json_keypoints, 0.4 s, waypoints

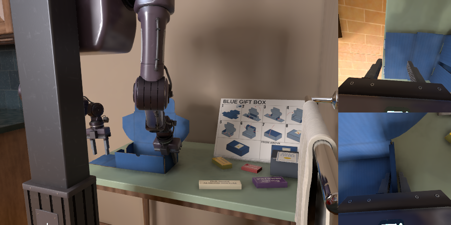R 415 -109 809, 47 1 -88, 3 -100 0, 20. L 389 253 817, 0 -8 -100, 3 -100 8, 62. Base. Camera -649 -576 1226, 90 40 -17, 40 -92 -3
{"right": {"points": [358.3, -110.3, 914.8, 414.1, -89.1, 808.7, 415.2, -129.1, 808.9]}, "left": {"points": [388.4, 262.8, 936.8, 389.8, 212.1, 820.5, 387.6, 294.1, 813.9]}, "base": [0.0, 0.0, 0.000]}

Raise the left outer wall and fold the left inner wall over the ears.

{"right": {"points": [357.3, -112.7, 914.2, 413.0, -91.5, 808.1, 414.1, -131.6, 808.3]}, "left": {"points": [388.1, 262.9, 936.3, 389.6, 212.1, 820.0, 387.4, 294.1, 813.3]}}
